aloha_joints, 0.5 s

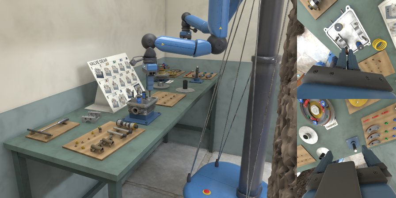R joints 20 28 81 0 -108 -20, 562 -394 265, 0 0 -100, 0 -100 0, 94. L joints 39 -9 108 0 -99 -166, 311 405 156, 0 0 -100, 80 -60 0, 10. Torso joints 845. Base. Camera -434 1403 484, 57 -76 -30, -80 -60 0
[0.687, -0.157, 1.887, 0.000, -1.734, -2.903, 0.10, 0.353, 0.481, 1.405, 0.000, -1.887, -0.353, 1.00, 0.845, 0.000, 0.000, 0.000]

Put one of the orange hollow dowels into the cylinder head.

[0.686, -0.160, 1.794, 0.000, -1.634, -2.908, 0.00, 0.353, 0.481, 1.405, 0.000, -1.887, -0.353, 1.00, 0.845, 0.000, 0.000, 0.000]
